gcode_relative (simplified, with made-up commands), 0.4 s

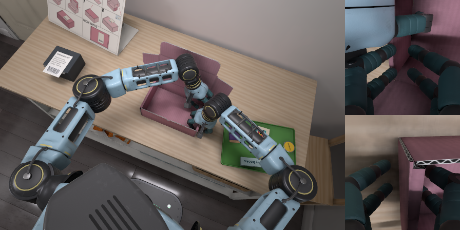R 475 -94 25, 0 11 -99, 2 99 11, 29, tips 18 -22 131, 19 23 131, -19 23 131, -19 -22 131. L 544 -71 89, 3 -40 -92, 2 92 -40, 14, tips 18 15 131, 19 -16 131, -19 -15 131, -19 15 131. Base. Camera 137 -57 862, 37 9 -92, 37 -93 6

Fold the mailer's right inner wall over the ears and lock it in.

T1 G91 G1 X1.1 Y-5.0 Z58.7 A2.3 B-0.4 C0.0 S0.0
T1 M100 (thumb) 0.0 8.2 -2.2
T1 M100 (index) 0.0 -11.5 -4.5
T1 M100 (middle) 0.0 -11.5 -4.5
T1 M100 (ring) 0.0 10.9 -4.5
T2 G91 G1 X0.0 Y0.0 Z0.0 A0.0 B0.0 C0.0 S0.3
